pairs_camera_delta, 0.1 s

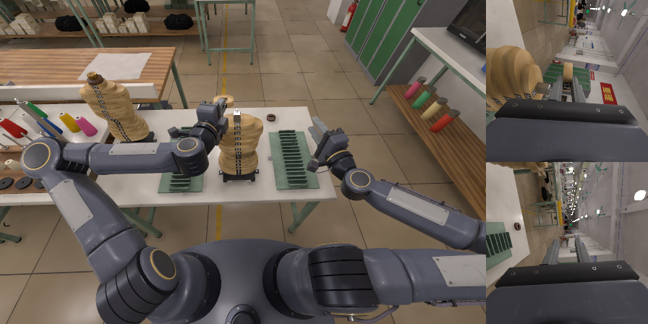R 228 -118 611, -29 -79 54, 0 -57 -83, 31. L -65 -170 577, 22 -71 66, -1 -68 -73, 16. Base. Camera 788, 0 -56 -83

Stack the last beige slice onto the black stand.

R: position x=+0 y=+0 z=+0 rotation rx=+0.1 ry=-0.1 rz=+0.0 | L: position x=+32 y=+10 z=+1 rotation rx=+6.9 ry=+0.0 rz=+0.0 grip=-16 | base forward=+0 left=+0 turn_left=+0.0
